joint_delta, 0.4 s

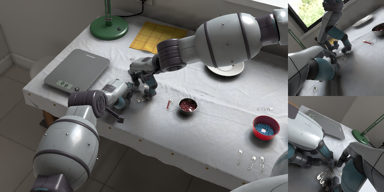R joints 3 98 13 111 52 -50 69, 664 -576 3, -1 1 -100, 90 -43 -1, 18, tips 24 31 134, 25 84 135, 8 54 93. L joints 107 -8 -87 65 86 -36 -19, 700 -477 -10, 2 -28 -96, -11 95 -28, 0, tips 44 -95 117, 40 -136 150, 8 -50 80. Torso joints 290. Camera 283 187 877, 30 -61 -73, -89 -45 1

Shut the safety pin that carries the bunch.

R493505501498499506505499t500501499i500500500 L505492490488497484503500t500500500i499515505m500500500
